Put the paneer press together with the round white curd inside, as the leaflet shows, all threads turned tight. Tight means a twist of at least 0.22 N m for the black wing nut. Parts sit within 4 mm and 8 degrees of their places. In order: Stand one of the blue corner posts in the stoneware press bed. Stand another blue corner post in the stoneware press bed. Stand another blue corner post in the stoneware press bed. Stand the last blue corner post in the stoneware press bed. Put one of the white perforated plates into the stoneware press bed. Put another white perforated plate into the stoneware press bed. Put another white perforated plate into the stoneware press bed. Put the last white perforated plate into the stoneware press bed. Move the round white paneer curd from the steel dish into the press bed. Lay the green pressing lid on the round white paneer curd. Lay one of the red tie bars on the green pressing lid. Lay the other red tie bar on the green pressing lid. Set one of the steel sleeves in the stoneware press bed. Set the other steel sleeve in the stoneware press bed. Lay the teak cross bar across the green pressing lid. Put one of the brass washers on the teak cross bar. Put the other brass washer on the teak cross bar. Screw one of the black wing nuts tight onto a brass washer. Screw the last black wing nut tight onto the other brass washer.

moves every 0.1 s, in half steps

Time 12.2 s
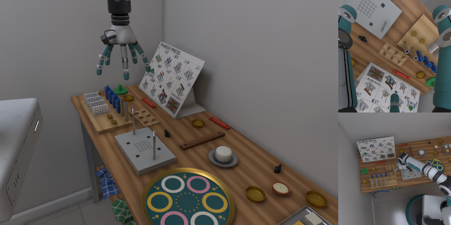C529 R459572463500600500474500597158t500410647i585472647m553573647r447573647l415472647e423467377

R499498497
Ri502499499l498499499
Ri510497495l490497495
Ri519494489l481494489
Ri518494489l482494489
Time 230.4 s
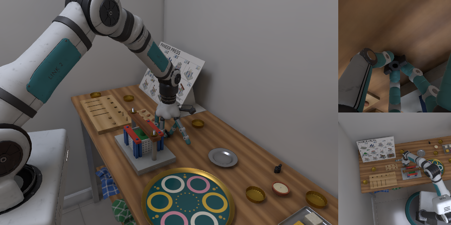C529 R501643465500600500410500457017t500484647i612463629m510514647r490513647l387463629e456517399

Rt500515492i495502504m494492494r508489493l506502505
Rt500516491i494502505m493491494r508488492l506502505
R499496497i494502505l506502505
R499480497500504500500t500514492i494502505m494490494l506502505
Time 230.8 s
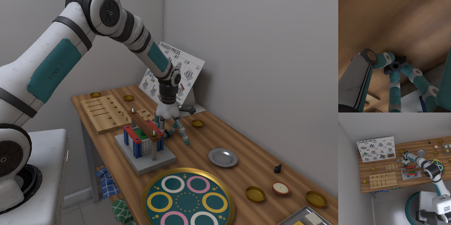C529 R501643465500600500410500457015t500486646i607465634m509514646r491513647l394465634e456517399

R499458497500510500500i494502505l506502505
R498426495500522500500i494502504l506502504
R497400490500536500500i494502504m495490494l506502504
R493388474500544500500i494502504l506502504
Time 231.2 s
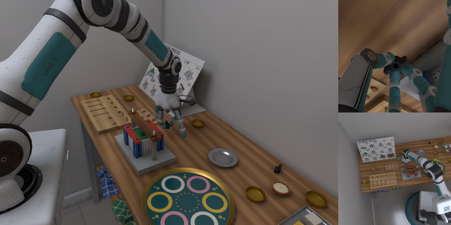C529 R501629464500600500404500473015t500486646i600467639m509514646r491513647l401468640e453510394

R486394454500548500500i493502504l507502504
R479412427500548500500i493502504
R473430408500548500500
R469446396499548502500i495502502l503501501
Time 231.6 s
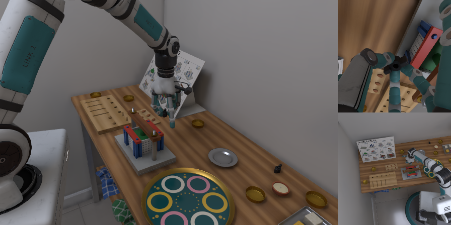C529 R497610450501600501400500509015t500486646i593470644m509514646r491513647l407469644e445495379

R467458391499546502500
R467464391497546501500m495489494l503501501
R471470397497542501500
R478484423499532502500
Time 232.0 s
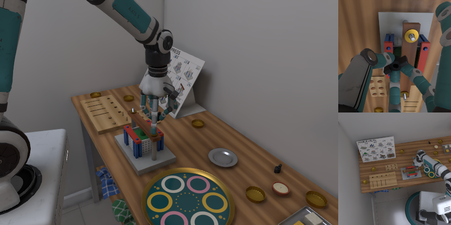C529 R492602430500600500408500539015t500486646i589471645m510514646r491513647l410470644e434485362

R485498451500520500500
R493506478
R498506493
R499504497497500501500
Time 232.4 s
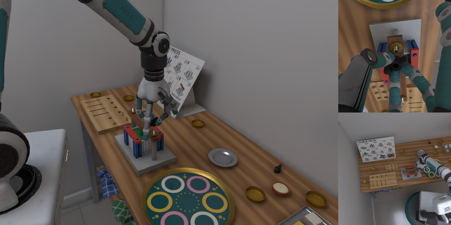C529 R489602421500600500413500550015t500486646i589471645m510514646r491513647l411471645e432484358

hold
hold
hold
R501504492500492500500
